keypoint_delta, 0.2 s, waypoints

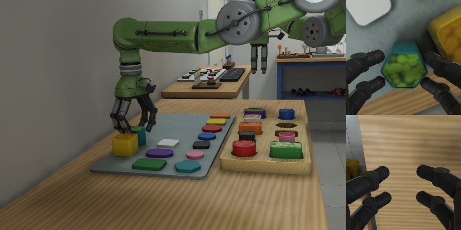R 319 204 1473, 0 100 0, -27 0 -96, 31, tips 18 -24 147, 18 24 146, -18 24 146, -18 -24 146. L -119 289 1030, 0 100 0, -75 0 -67, 45, tips 18 31 146, 18 -30 146, -18 -31 146, -18 30 146. Base. Camera 342, -1 24 97, 100 5 0

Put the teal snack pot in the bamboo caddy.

R500500500502500505500500496t500500500i500500500m500500500r500500500 L500504500497499497503499503t500500500i500500500m500500500r500500500 B500500500
